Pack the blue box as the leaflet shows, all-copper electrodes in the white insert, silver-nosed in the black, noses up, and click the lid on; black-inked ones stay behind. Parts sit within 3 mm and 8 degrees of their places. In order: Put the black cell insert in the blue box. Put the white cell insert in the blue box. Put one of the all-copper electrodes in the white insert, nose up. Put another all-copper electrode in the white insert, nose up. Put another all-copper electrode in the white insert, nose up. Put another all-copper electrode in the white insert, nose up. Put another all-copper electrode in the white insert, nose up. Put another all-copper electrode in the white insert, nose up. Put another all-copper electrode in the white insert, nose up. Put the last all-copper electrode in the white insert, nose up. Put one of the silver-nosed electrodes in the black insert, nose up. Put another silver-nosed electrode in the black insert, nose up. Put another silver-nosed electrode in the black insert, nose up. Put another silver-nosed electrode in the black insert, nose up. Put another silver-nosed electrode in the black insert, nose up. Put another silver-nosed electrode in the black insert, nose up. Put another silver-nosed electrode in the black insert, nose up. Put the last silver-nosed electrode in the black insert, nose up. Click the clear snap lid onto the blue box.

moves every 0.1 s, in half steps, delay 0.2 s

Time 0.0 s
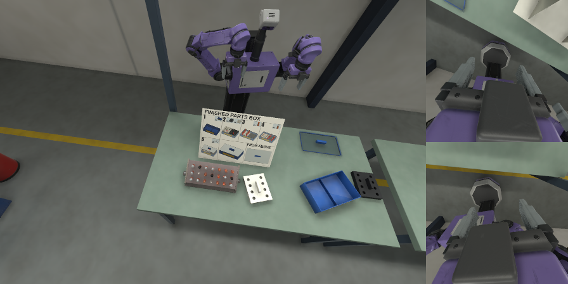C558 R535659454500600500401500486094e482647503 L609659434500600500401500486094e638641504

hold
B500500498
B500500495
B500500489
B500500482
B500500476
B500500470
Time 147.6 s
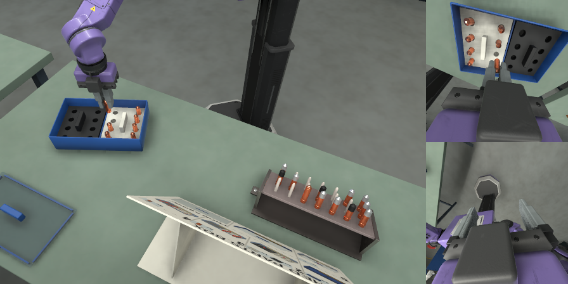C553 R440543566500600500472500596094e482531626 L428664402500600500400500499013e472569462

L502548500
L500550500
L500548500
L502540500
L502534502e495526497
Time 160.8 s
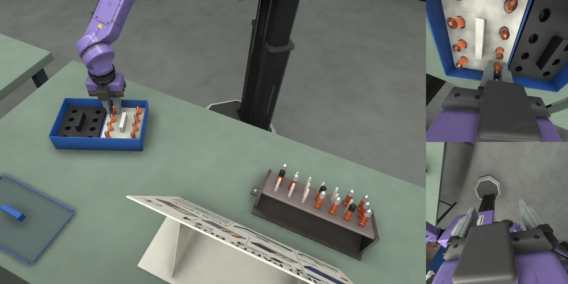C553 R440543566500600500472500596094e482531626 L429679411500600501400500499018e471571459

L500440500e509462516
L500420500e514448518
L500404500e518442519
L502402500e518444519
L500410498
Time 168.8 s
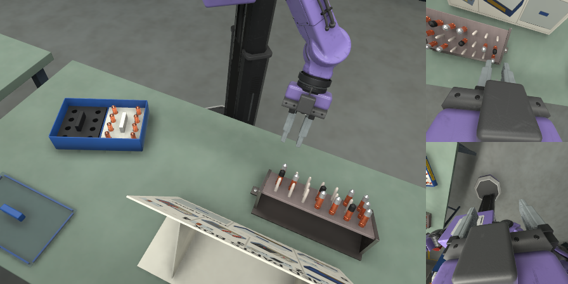C553 R417543556500600500474500597094e459531614 L550650360480588457408498539025e512538404

L502536498e498536471
L499522496e492526482
Le490516490
L498506498
hold
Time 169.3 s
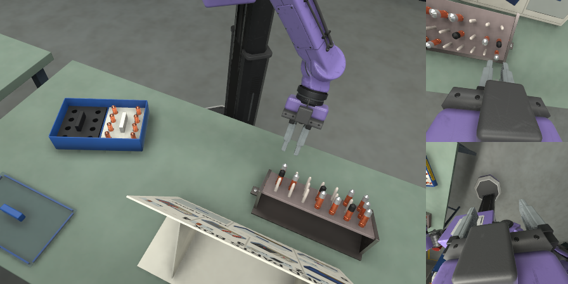C553 R417543556500600500474500597094e459530614 L551660361480587455409500541021e512546398

hold
hold
L499508494e495512493
L497516487498502500500e495522487
L494532480e495534478
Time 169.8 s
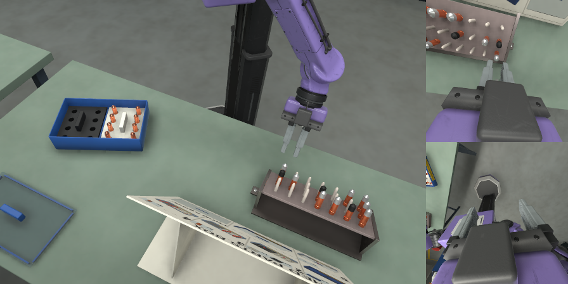C553 R417543556500600500474500597094e459530614 L551660360480587455409500541021e512547398

L491542475e501538478
L489546475
L491544477
L492536482
L493526486
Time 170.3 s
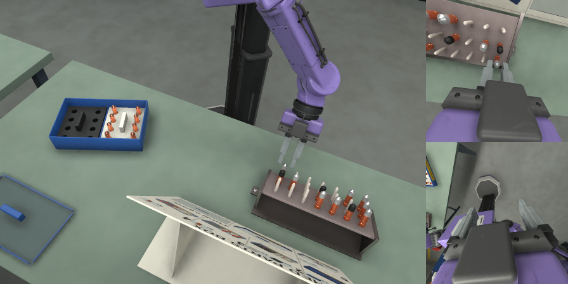C553 R417543555500600500474500597094e459531614 L550669355479586454409500542021e512554394

hold
hold
L500502500
L500502500500500500479
hold
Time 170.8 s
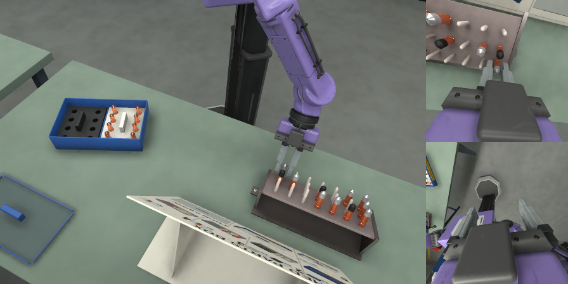C553 R416543556500600500474500597094e459530614 L549672354480586454409501541021e513556392

L500500500
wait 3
L503486507
L507472514
L512448527
L510432537
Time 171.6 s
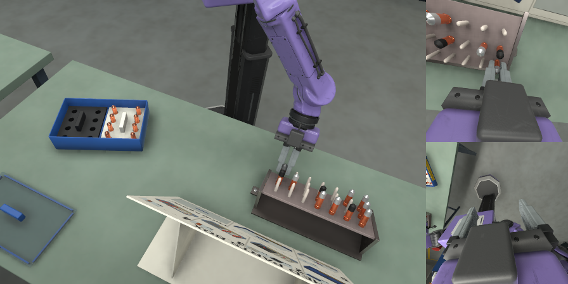C553 R417543556500600500474500597094e459530614 L549671354480586454409500541013e512555393

L489424539502506498500
L456428533505514495500
L416448520506522491500
L381470508509528490500
L361490499509532488500
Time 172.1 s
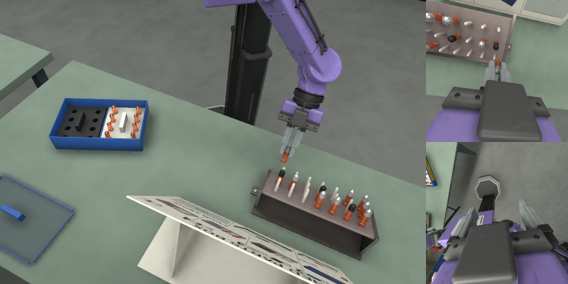C553 R417543556500600500474500597094e459530614 L547657361479587456411501545013e503545400

L355498496509532486500e405482556
L355500498509534486500e407490559
L354500502509534488500e410494562
L355500506509534488500e418498565
L354500510509534488500e423502569
